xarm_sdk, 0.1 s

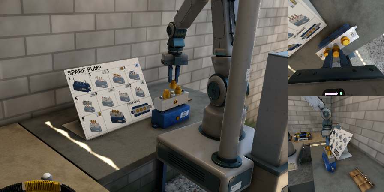R 420 -89 207, 0 0 -100, -40 -92 0, 19. Base. Camera -537 845 587, 74 -59 -33, -61 -79 4
arm.set_servo_cartesian([419.7, -89.3, 206.5, 179.8, 0.2, -23.6])
arm.set_gripper_position(148)
base.move(0.0, 0.0, 0.0)

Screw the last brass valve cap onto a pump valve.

arm.set_servo_cartesian([420.4, -88.4, 200.5, 179.9, 0.2, -23.6])
arm.set_gripper_position(87)
